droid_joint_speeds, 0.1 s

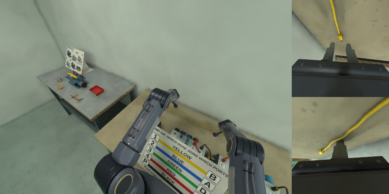R joints -10 87 -26 41 -42 36 80, 763 -224 16, 49 -41 -77, 65 76 1, 0. L joints -5 71 -24 52 -40 46 100, 702 349 82, 26 51 -82, -96 25 -14, 30. Torso joints 595. Base. Camera 43 49 795, 60 43 -68, 58 -81 0

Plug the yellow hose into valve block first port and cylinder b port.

[-0.16, -0.14, -0.09, 0.35, 0.18, 0.27, 0.54, 1.00, 0.00, 0.00, 0.00, 0.00, 0.00, 0.00, 0.00, 0.72, 0.000, 0.000, 0.000, 0.00]
